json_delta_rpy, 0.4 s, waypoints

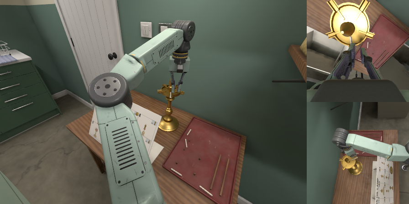R 752 212 306, 0 0 -100, 39 -92 0, 14. Base. Camera 231 43 614, 70 40 -59, 50 -87 0

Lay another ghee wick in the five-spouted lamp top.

{"arm": {"position": {"x": -5.0, "y": -71.9, "z": -30.0}, "rotation": {"roll": 0.2, "pitch": 0.1, "yaw": -0.1}, "grip": 0.13}, "base": {"forward": 0.0, "left": 0.1, "turn_left": 0.0}}
